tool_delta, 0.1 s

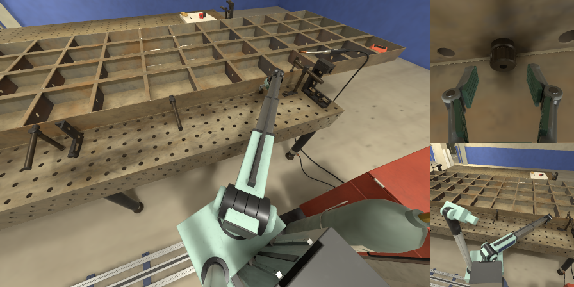R 434 755 1146, -11 85 51, -98 0 -20, 60. Base. Camera 823, 0 81 58, 100 0 0

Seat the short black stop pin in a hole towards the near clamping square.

R500500502500500500500 B500500500
